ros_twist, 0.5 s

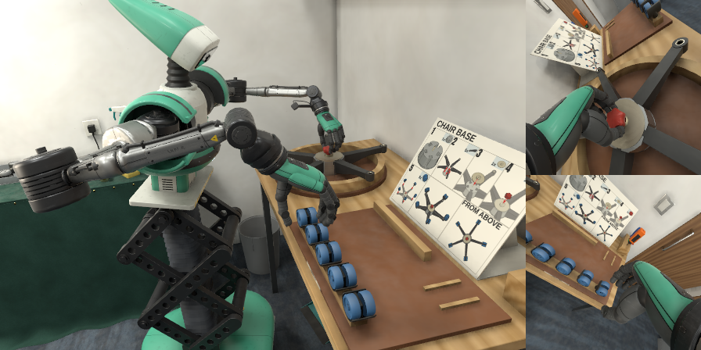R 386 -428 264, -1 0 -100, 97 26 -1, 49, tips 15 15 124, 21 79 125, 4 79 125, -13 80 122, -28 81 109. L 480 339 104, 1 0 -100, -50 86 0, 33, tips 17 -23 124, 20 -71 126, 4 -71 125, -13 -64 122, -28 -66 109. Base. Camera 394 -1042 637, -12 90 -41, 99 9 -9

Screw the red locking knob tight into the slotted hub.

right_twist: {linear: {x: 0.000, y: 0.000, z: 0.000}, angular: {x: 0.00, y: 0.00, z: 0.00}}
right_gripper: {position: 0.050}
right_thumb: {thumb_x: 0.000, thumb_y: 0.000, thumb_z: 0.000}
right_index: {index_x: 0.000, index_y: 0.000, index_z: 0.000}
right_middle: {middle_x: 0.000, middle_y: 0.000, middle_z: 0.000}
right_ring: {ring_x: 0.000, ring_y: 0.000, ring_z: 0.000}
right_little: {little_x: 0.000, little_y: 0.000, little_z: 0.000}
left_twist: {linear: {x: -0.002, y: 0.003, z: 0.000}, angular: {x: 0.00, y: 0.00, z: -0.95}}
left_gripper: {position: 0.018}
left_thumb: {thumb_x: -0.003, thumb_y: 0.000, thumb_z: 0.000}
left_index: {index_x: 0.000, index_y: 0.000, index_z: 0.000}
left_middle: {middle_x: 0.000, middle_y: 0.000, middle_z: 0.000}
left_ring: {ring_x: 0.000, ring_y: 0.000, ring_z: 0.000}
left_little: {little_x: 0.000, little_y: 0.000, little_z: 0.000}
cmd_vel: {linear: {x: 0.000, y: 0.000}, angular: {z: 0.000}}
